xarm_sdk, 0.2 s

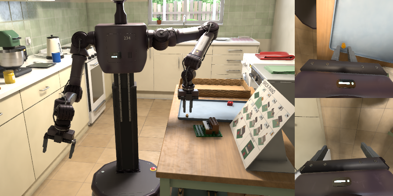R 528 -302 -16, -1 -27 -96, 8 96 -27, 110. L 235 362 51, 0 0 -100, 7 100 0, 23. Base. Camera 1653 50 623, -94 6 -33, 6 100 -2
right.set_servo_cartesian([528.4, -302.0, -16.1, -164.5, 0.4, 175.6])
right.set_gripper_position(850)
left.set_servo_cartesian([235.2, 361.8, 51.0, -180.0, -0.1, 176.1])
left.set_gripper_position(181)
base.move(0.0, 0.0, 0.0)

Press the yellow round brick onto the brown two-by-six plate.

right.set_servo_cartesian([528.4, -301.9, -16.2, -164.6, 0.4, 175.6])
left.set_servo_cartesian([236.4, 360.3, 40.2, -180.0, 0.0, 176.1])
